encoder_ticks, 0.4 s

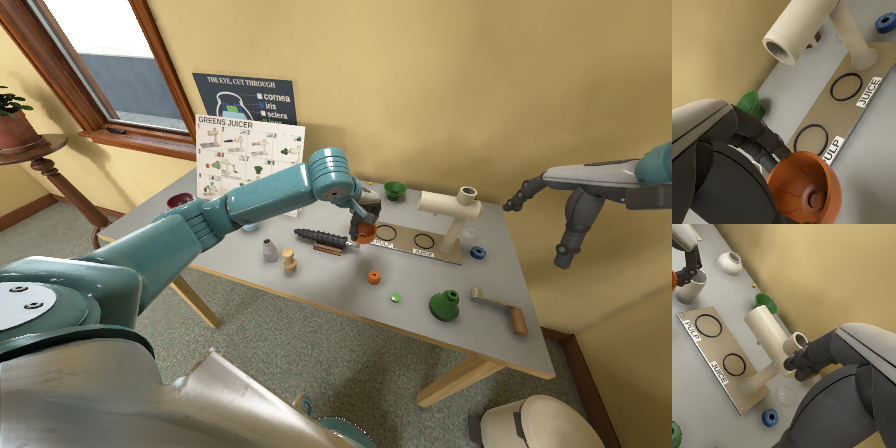R joints 108 45 -85 113 -100 71 -137, 487 -123 295, 0 0 -100, 87 49 0, 96, tips 15 -12 123, 21 106 124, 4 106 125. L joints 58 39 -51 115 40 -87 46, 511 160 146, 0 0 -100, -98 19 0, 61, tips 15 -8 125, 21 -84 125, 4 -83 125. Torso joints 344. Base. Camera 128 38 544, 63 33 -70, 46 -89 0
3281,2562,1083,3337,907,2859,485,96,15,-12,123,21,106,124,4,106,125,2708,2494,1464,3358,2503,1060,2573,61,15,-8,125,21,-84,125,4,-83,125,344,0,0,2048

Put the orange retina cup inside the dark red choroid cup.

3281,2562,1083,3338,906,2859,486,96,15,-12,123,21,106,124,4,106,125,2654,2691,1572,3444,2567,1032,2657,46,16,-23,124,20,-74,125,4,-78,124,344,0,0,2048
